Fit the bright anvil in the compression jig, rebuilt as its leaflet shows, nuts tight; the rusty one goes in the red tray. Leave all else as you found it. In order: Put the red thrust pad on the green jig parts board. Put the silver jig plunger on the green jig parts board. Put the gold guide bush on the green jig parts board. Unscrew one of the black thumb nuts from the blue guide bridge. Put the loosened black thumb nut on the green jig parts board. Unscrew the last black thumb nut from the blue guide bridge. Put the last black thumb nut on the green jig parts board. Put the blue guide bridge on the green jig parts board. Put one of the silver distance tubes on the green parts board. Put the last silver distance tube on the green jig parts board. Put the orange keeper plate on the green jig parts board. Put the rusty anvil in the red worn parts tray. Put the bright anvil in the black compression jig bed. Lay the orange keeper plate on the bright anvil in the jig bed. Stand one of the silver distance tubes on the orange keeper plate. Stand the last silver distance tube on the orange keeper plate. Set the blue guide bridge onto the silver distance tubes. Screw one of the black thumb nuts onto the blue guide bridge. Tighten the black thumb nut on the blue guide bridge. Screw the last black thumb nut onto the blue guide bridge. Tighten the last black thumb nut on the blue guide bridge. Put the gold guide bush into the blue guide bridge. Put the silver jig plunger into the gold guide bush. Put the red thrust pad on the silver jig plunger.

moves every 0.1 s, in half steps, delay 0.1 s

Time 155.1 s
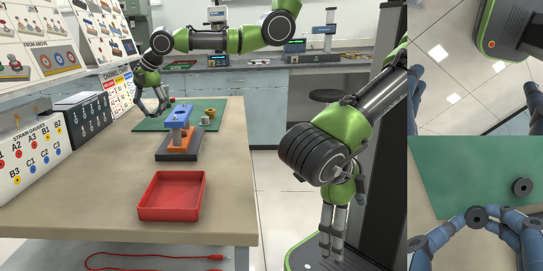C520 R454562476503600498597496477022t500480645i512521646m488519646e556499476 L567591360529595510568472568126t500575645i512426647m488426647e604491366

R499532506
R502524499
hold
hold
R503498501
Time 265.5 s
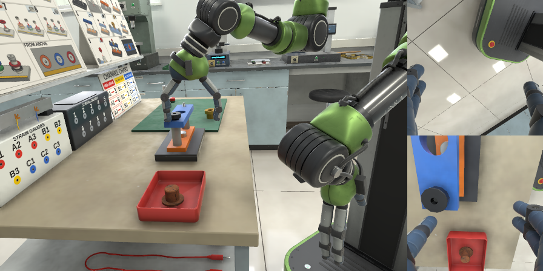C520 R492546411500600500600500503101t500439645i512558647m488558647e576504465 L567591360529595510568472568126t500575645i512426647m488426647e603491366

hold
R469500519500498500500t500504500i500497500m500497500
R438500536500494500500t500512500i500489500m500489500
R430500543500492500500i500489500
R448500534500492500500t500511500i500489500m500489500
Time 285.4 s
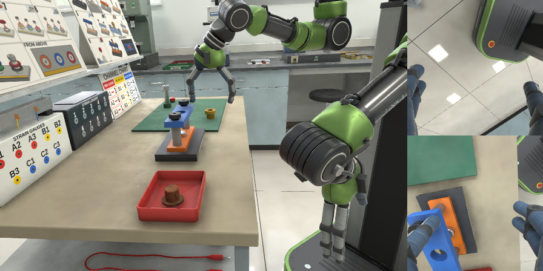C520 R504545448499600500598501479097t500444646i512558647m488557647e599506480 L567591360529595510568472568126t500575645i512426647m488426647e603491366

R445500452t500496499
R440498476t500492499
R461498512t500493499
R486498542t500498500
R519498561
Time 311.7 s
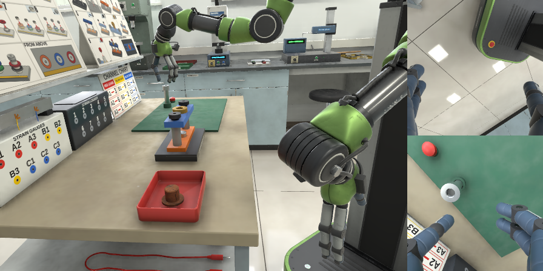C520 R460541533501600499576499436056t500463646i512536647m488536647e554497490 L567591360529595510568472568126t500575645i512426647m488426647e603491366

R492514547
R498512520
hold
hold
R503498498501500502500
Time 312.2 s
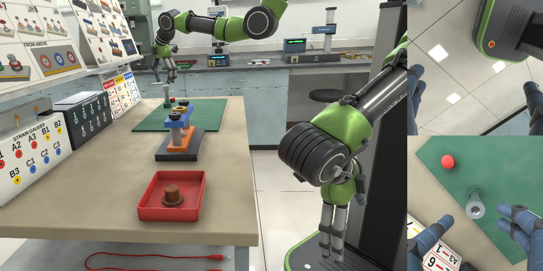C520 R458544542500600499576499436056t500463646i512536647m488536647e550495495 L567591360529595510568472568126t500575645i512426647m488426647e603491366

hold
R503500501t500504500i500496500m500496500
R503506501t500503500i500498500m500498500
R503514501t500508499i500494499m500493499
R503522501t500502500i500499500m500498500
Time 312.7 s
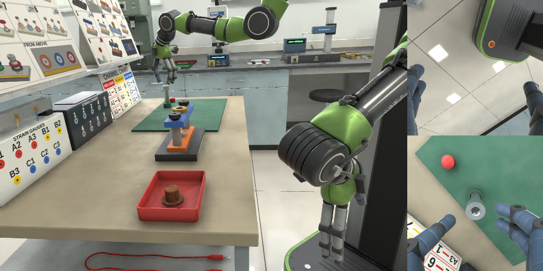C520 R458545542500600500576500436051t500466646i512534647m488534647e550495495 L567591360529595510568472568126t500575645i512426647m488426647e603491366

R502524503503498501500t500508498i500494499m500494499
R502522503t500499500i500499500m500500501
R503516501m500501500
R502508499500500500500m500502500
R503502498i500501501
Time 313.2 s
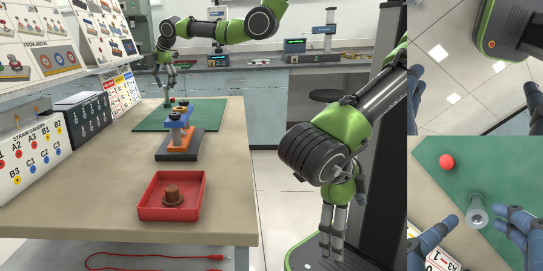C520 R458550542500600501577501436044t500469645i512530646m488531647e551495495 L567591360529595510568472568126t500575645i512426647m488426647e603491366

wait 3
R503500501t500503500i500495499m500496500
R504502500t500511500i500488499m500488500
R504502500t500511500i500488500
Rt500511500i500489500m500488500
Rt500502500i500499500m500498500
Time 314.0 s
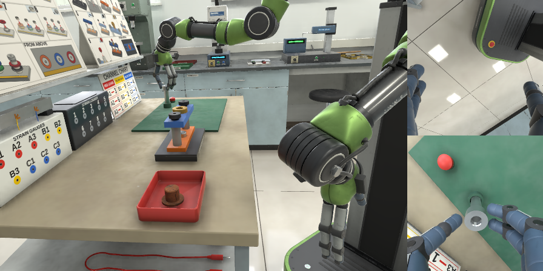C520 R458551542500600500577500436029t500476645i512522646m488523646e551495495 L567591360529595510568472568126t500575645i512426647m488426647e603491366

Rt500506498i500496498m500495498
R502494499497500499500t500512495i500491496m500491496
R500488500495500496500t500515494i500489496m500489496
R501472502
R503454501i500489497m500489497
R504434495
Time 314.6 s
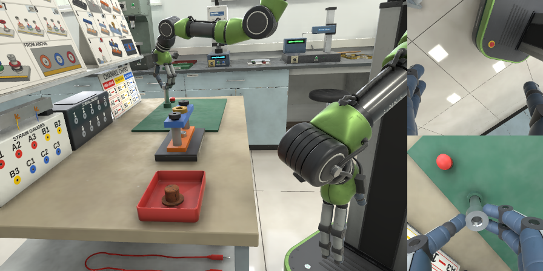C520 R458549542502600498577498436020t500481644i512519646m488519646e549494496 L567591360529595510568472568126t500575645i512426647m488426647e603491366

R506422487
R510426463m500489496
R517438436
R524456408
R526464390
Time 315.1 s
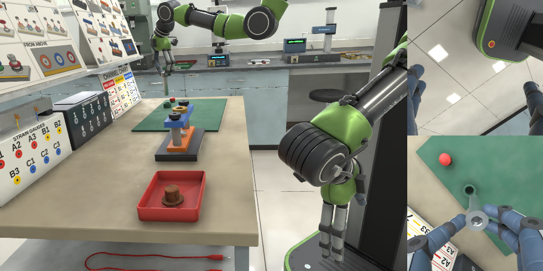C520 R459535537502600498577498436020t500481644i512518646m488518646e551495494 L567591360529595510568472568126t500575645i512426647m488426647e603491366

R530470381
R531470378
R529472379
R529472379
R529472379499502498500
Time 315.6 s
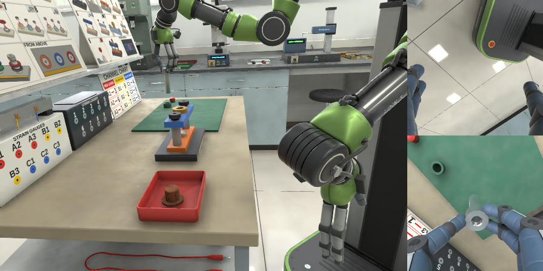C520 R465528511501600499577498436020t500481644i512518646m488518646e558500484 L567591360529595510568472568126t500575645i512426647m488426647e603491366

R531472378
R529472379
R529472379
R529474379
R531474378
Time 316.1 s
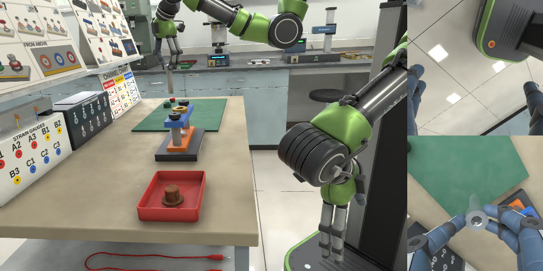C520 R471523483502600499576498435020t500481644i512518646m488518646e562502476 L567591360529595510568472568126t500575645i512426647m488426647e603491366

R531478378
R531480378
R531486378
R529490379
R528496384
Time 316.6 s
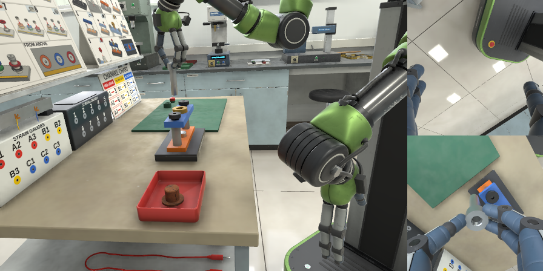C520 R477519456502600499576498435020t500481644i512518646m488518646e563501468 L567591360529595510568472568126t500575645i512426647m488426647e603491366

R526500397
R520508425
R512512455
R507510481
hold
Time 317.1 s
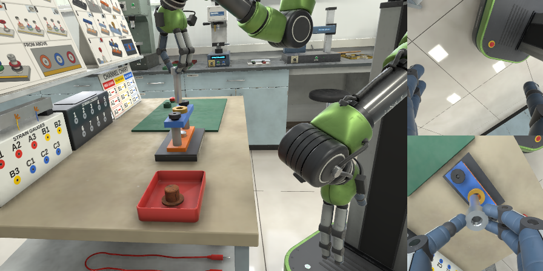C520 R482520435502600499576498435020t500481644i512518646m488518646e563501462 L567591360529595510568472568126t500575645i512426647m488426647e604491366

hold
hold
R501502502497502499500
R499506503
R499512503496500498500
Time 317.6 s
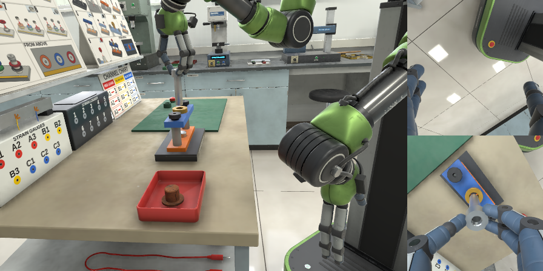C520 R482521434502600498576497435019t500481644i512518646m488518646e563501462 L567591360529595510568472568126t500575645i512426647m488426647e604491366

R501516502
R501524502
R503532501
R503546501
R503560501
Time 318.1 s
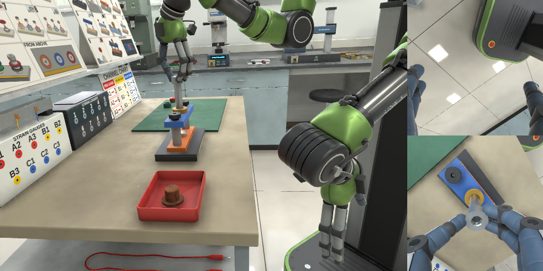C520 R481526435504600496576495435019t500481644i512518646m488518646e564501463 L567591360529595510568472568126t500575645i512426647m488426647e604491366

R503564501t500512496i500489496m500489496
R503558501
R503542501
R503526501
hold
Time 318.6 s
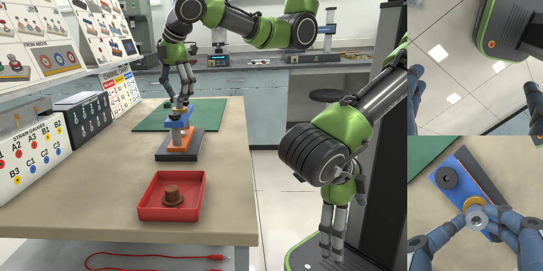C520 R481540435504600497576495435020t500481644i512518646m488518646e568502464 L567591360529595510568472568126t500575645i512426647m488426647e604491366

R502502499
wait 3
Rt500506498i500494498m500494498
R503498501t500499500i500499500m500500501
R503496501t500498500i500502500m500502500
R503492501t500498500i500503500m500503500
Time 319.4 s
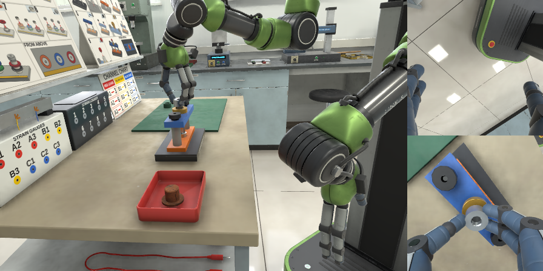C520 R481541435503600496576495435021t500480644i512518646m488519646e568502465 L567591360529595510568472568126t500575645i512426647m488426647e603491366

R501482502t500497500i500504500m500504500
R500470504t500492500i500509500m500509500
R500456519500502500500t500492501
R498450539t500494501i500507500m500506500
R491462573t500497501m500503500
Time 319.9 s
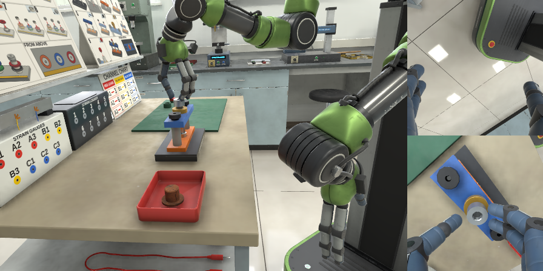C520 R481536436503600496576495435037t500473645i512527646m488527647e567502464 L567591360529595510568472568126t500575645i512426647m488426647e603491366

R486480603t500498500
R484496623500502500500
R482502628t500499500
R482508628503502501500
R482514628503502501500
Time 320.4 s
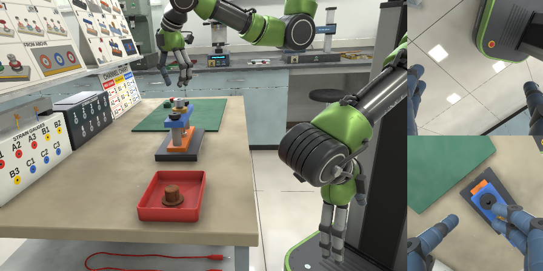C520 R478532458504600496575494434043t500469645i512530646m488529647e568503470 L567591360529595510568472568126t500575645i512426647m488426647e603491366

R483522625503502501500
R483526625501504502500
R485530624502502503500
R485532624502502503500
R485534624504502502500
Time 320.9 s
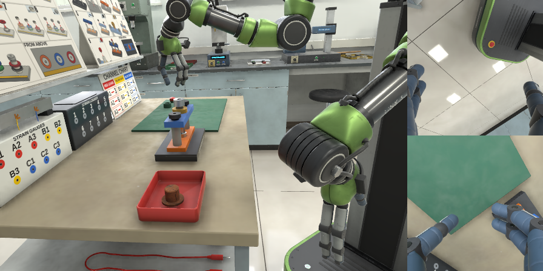C520 R473537486503600496574495433044t500469645i512530646m488529647e568503477 L567591360529595510568472568126t500575645i512426647m488426647e603491366

R482532624
R482532624504502502500
R482532624
R484534623502502503500
R484534623502504503500
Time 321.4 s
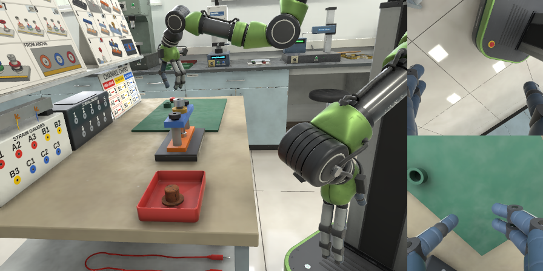C520 R469545514503600498573496432044t500469645i512530646m488530647e564502483 L567591360529595510568472568126t500575645i512426647m488426647e603491366

R484532623
R484532623504502502500
R484532623504502502500
R484532620
R484530615502502503500
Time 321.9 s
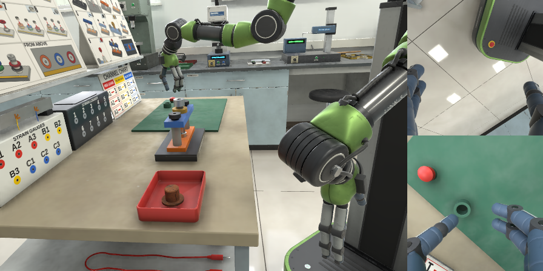C520 R465554542502600499572498430044t500469645i512530646m488530647e555497494 L567591360529595510568472568126t500575645i512426647m488426647e603491366

R487530604
R492528575502502503500
R496524543
R499516517
hold
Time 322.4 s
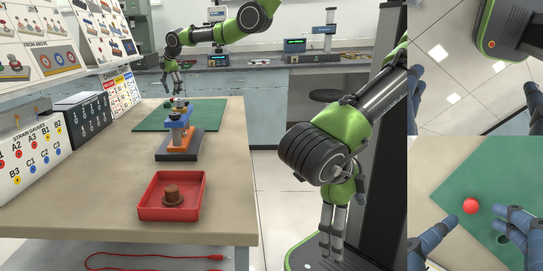C520 R461561563500600499571499429044t500469645i512530646m488530647e546490505 L567591360529595510568472568126t500575645i512426647m488426647e603491366

hold
hold
R502506499
R501514502t500504500i500497500m500497500
R499520503t500501500i500500501m500499500
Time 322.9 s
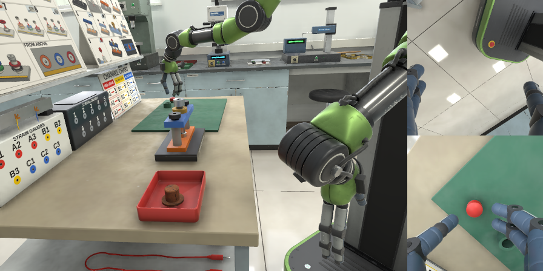C520 R461562564500600500571500429044t500469645i512530646m488530647e545489506 L567591360529595510568472568126t500575645i512426647m488426647e603491366

R499522503t500504499i500497499m500497499
R501520502t500499500i500500501m500501500
R503516501i500500501
R504508500i500501500
hold
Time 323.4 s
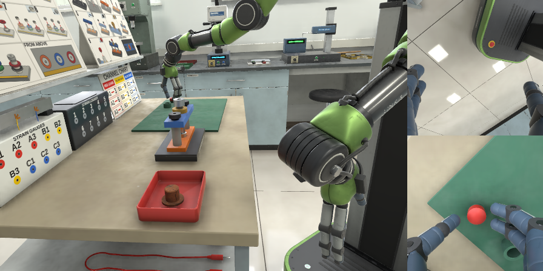C520 R461567565500600500571500429040t500471645i512529647m488528646e544487507 L567591360529595510568472568126t500575645i512426647m488426647e603491366

hold
hold
R502500499t500504500i500496500m500496500
R502502499t500512500i500489500m500488500
Ri500489500
Rt500511500i500488500m500488500
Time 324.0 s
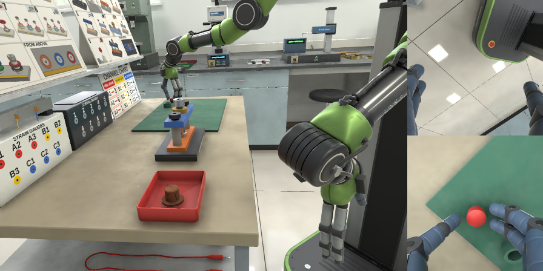C520 R461568564500600500571500429033t500475645i512525646m488525647e543487507 L567591360529595510568472568126t500575645i512426647m488426647e603491366

Rt500502499i500498499m500498499
Rt500505497i500496498m500497498
R503494501499500498500t500510495i500493497m500493497
R502486499498500497500t500512495i500491497m500492497
R502470499498500497500t500510497
